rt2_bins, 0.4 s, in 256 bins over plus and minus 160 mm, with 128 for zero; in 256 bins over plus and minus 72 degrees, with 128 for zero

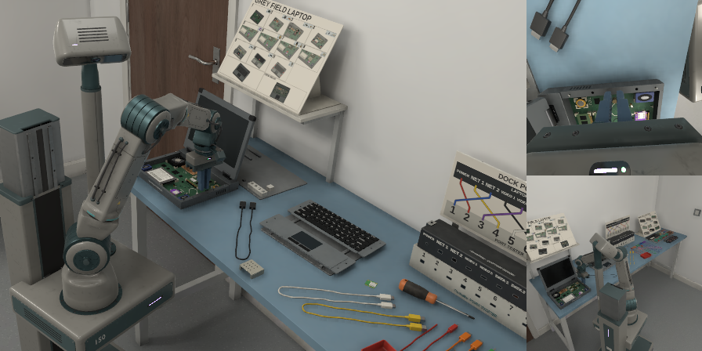R 63 452 58, 0 0 -100, -22 -98 1, 8. Base. Camera 1125 -801 1013, -49 73 -48, 80 59 8

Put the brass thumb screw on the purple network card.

0 114 125 145 128 128 159 255 128 128 128
